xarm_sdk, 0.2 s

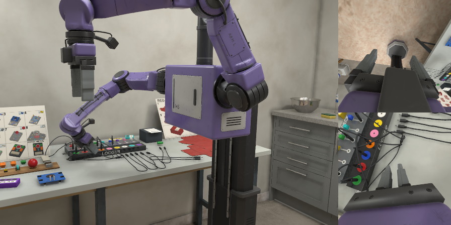R 329 -550 70, -58 -27 -77, -42 91 0, 19. L 537 151 429, 0 0 -100, 0 -100 0, 94. Base. Camera 712 907 503, -49 -86 -16, -87 49 1
right.set_servo_cartesian([329.4, -549.5, 69.5, 180.0, -40.1, -155.1])
right.set_gripper_position(174)
left.set_servo_cartesian([537.3, 150.8, 428.5, -179.9, 0.0, 0.0])
left.set_gripper_position(850)
base.move(0.0, 0.0, 0.0)

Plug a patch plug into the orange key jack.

right.set_servo_cartesian([319.8, -551.8, 63.6, 179.8, -45.0, -157.4])
left.set_servo_cartesian([536.8, 150.6, 428.8, -179.9, 0.0, 0.0])
